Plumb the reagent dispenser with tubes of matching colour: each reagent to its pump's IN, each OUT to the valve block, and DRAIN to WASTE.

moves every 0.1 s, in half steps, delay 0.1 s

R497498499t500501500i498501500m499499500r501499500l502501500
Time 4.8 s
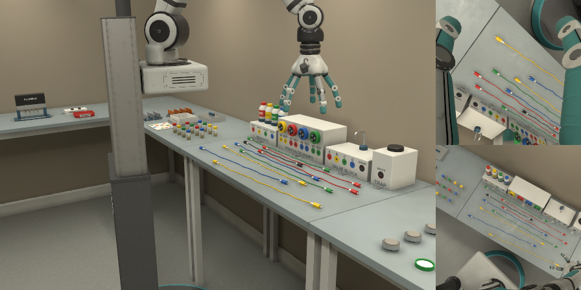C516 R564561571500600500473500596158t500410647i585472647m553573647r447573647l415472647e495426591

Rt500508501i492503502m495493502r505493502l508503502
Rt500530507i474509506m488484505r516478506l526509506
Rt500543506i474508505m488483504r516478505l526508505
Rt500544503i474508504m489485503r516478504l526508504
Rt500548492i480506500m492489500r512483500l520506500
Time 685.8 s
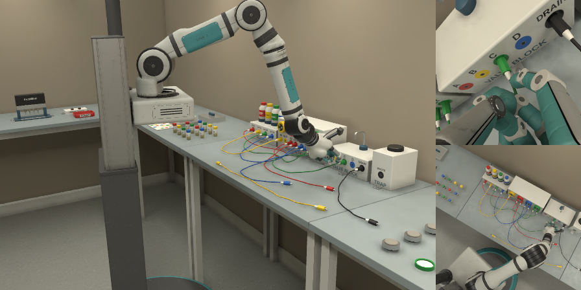C516 R600626641558571539431569478021t500531591i515496647m496490627r507488609l485495646e520489617

R448482482496520540500
R448488487491520536500
R446492488487522529500
R443498490484524524500
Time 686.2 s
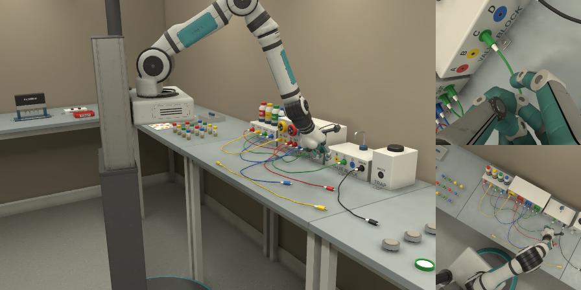C516 R588623637543586527413548487021t500531592i515496647m496490627r507488609l485495646e514479620

R439504492480526521500
R440504494480524517500
R439502492478524513500
R437504491476524510500m491493484
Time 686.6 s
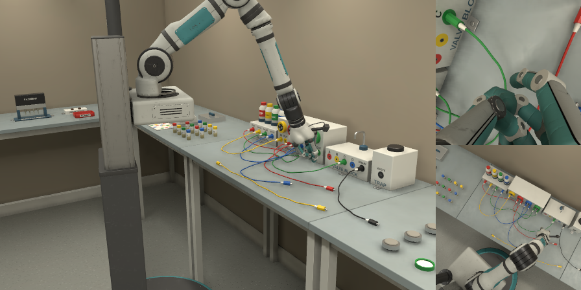C516 R576624635535593507406535498021t500531592i515496647m496489626r507488609l485495646e510474626

R438506493476522507500
R439508492479518503500
R447506492482516497500
R454504493484514493500
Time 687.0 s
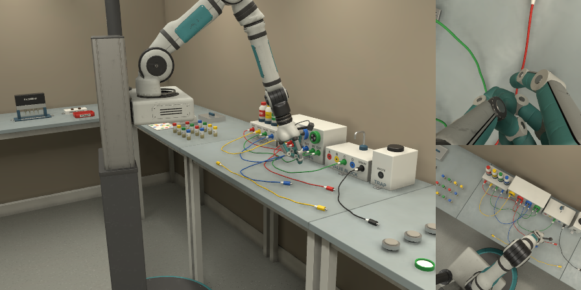C516 R565625633532594489406532505021t500531591i515496647m496490626r507488609l485495646e507472633

R455504492484512493500
R455504492485512495500
R455506492485512495500
R453508488488510488500m491493484
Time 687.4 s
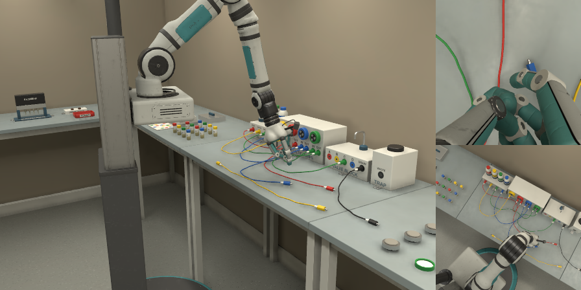C516 R556626632535591476408538509022t500531592i515496647m496489626r507488609l485495646e505472639

R451510487495508480500
R451512487499508475500
R451514487500510477500
R463520485506512475500
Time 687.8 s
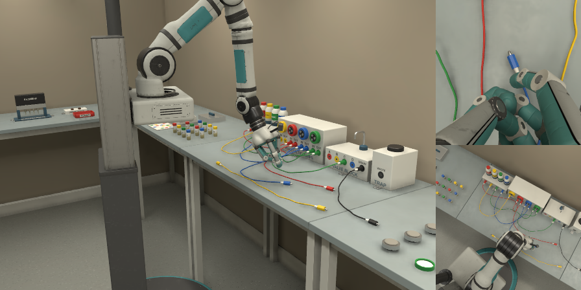C516 R545629629547583469416553514021t500531591i515496647m496490626r507488609l485495646e506475644

R484530484514512473500
R499532487520512474500
R506526490519512482500
R506514494513508490500
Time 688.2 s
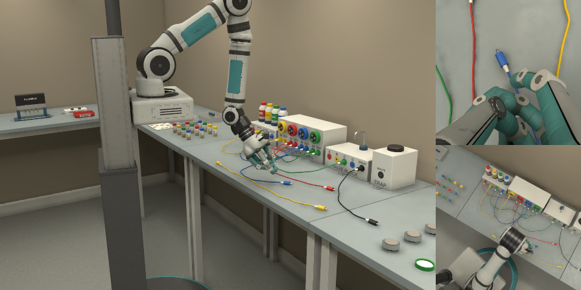C516 R544634627557577473427563526022t500531592i515496647m496489626r507488609l485495646e513485645

hold
R501500497502500499500m491493484
hold
hold
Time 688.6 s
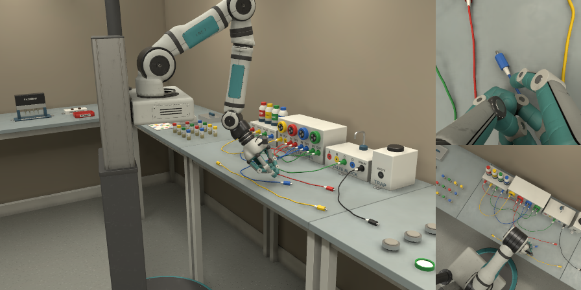C516 R545636627559577475429564530021t500531591i515496647m496489626r507488609l485495646e514486644

R506504494t500497506m495498495r503498494
R517512490
R525520487
R525522487t500497508m495498495r503498494
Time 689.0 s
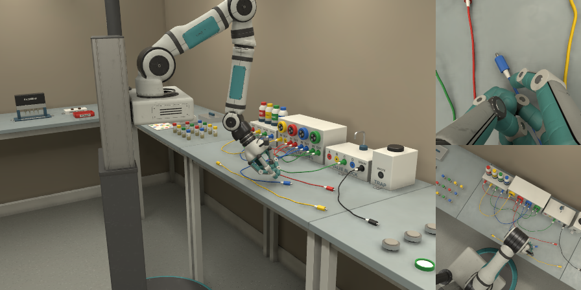C516 R547637626559577475429564530020t500530590i515496647m497490628r507488610l485495646e517488642

R515520491
R507518496t500498509r503498494
R503510498r503498494
Rt500498508
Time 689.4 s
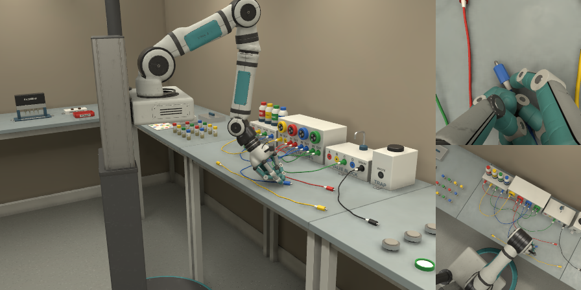C516 R551642624559577475429564530020t500530593i515496647m497491628r507488610l485495646e519492641

Rr503498494
Rt500497506m495497495r503498494
Rt500497505i497500500m495497495l503501500
hold
Rt500497507
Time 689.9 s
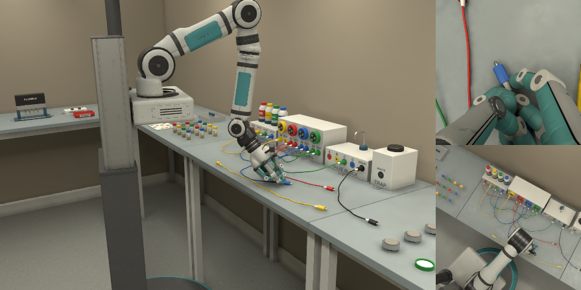C516 R551642624559577475429564530020t500530591i513495647m496491629r507488611l487496647e519492641

Ri497501500l503501500
Ri497501500l503501500
Rt500498508l503501500
Ri497501500l503501500
Rt500498508i497501500l503501500
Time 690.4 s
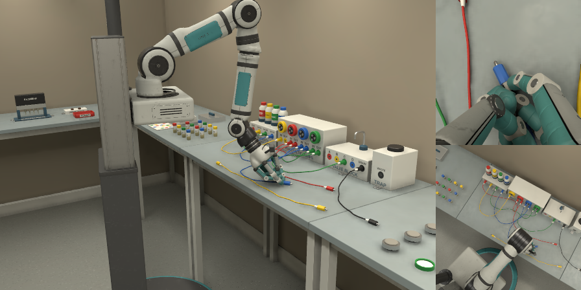C516 R550642624559577475429564530020t500530593i511496647m496491629r507488611l490497647e519492641

hold
Rt500497506r503498494l503501499
Rt500497505i497502499l505501498
Ri496502498
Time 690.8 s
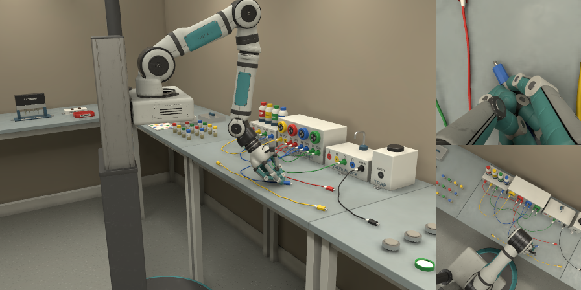C516 R550642624559577475429564530020t500530592i510497648m496491629r507488611l491497647e519492641

Rt500497506i495502497l506500497
Ri494502497
R499498498t500498507i493502496
hold
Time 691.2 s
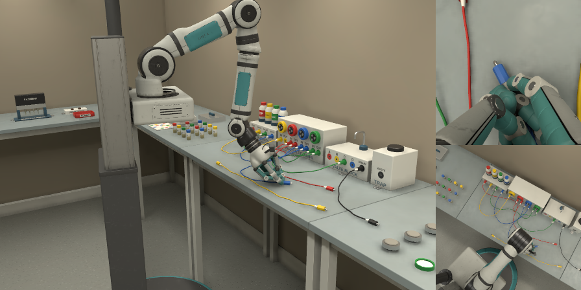C516 R550642624559577475429564530020t500530591i510497648m496491629r507488611l492498647e519492641

R499496498
R499492498
R499490498
R499490498
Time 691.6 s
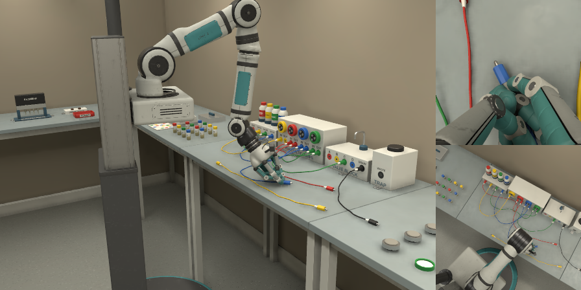C516 R550641624559577475429564530020t500530591i510498648m496491629r507488611l491498647e518491641

R499488498
R499488498
hold
hold
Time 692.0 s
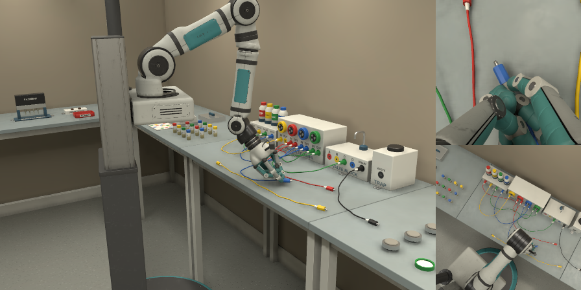C516 R550639624559577475429564530020t500530592i510498648m496491629r507488611l491498647e518489641

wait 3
R501498497
hold
hold
R499500498
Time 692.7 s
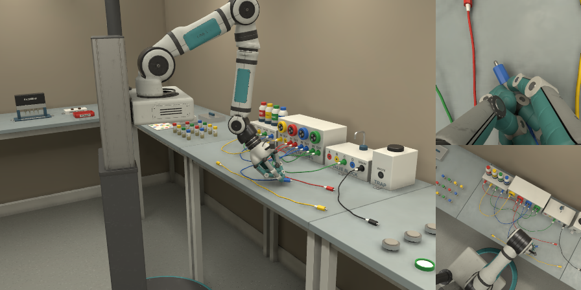C516 R551639624559577475429564530020t500530592i510498648m496491629r507488611l491498647e518489641

hold
R502498499500502500500
R516498500497506499500
R534498503496510498500
R549500504497514499500
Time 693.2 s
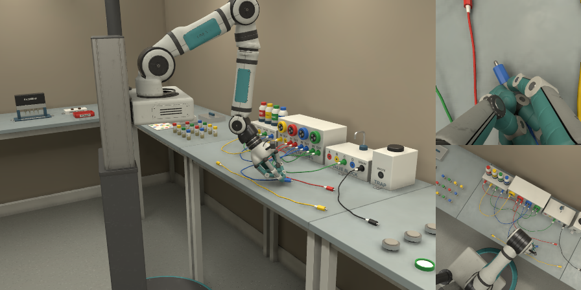C516 R554639624558576472431565532020t500530592i510498648m496491629r507488611l491498647e517490642

R559498505497520499500
R563498504500522500500
R560498504503520501500
R554498493504516500500
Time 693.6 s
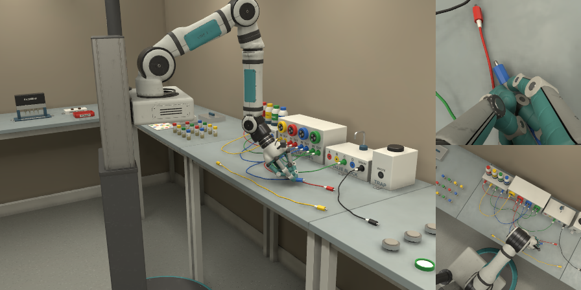C516 R566639625554576464435565540020t500530592i510498648m496491629r507488611l491498647e518491643

R546498487504512500500
R535498481
R526498482
R513498487
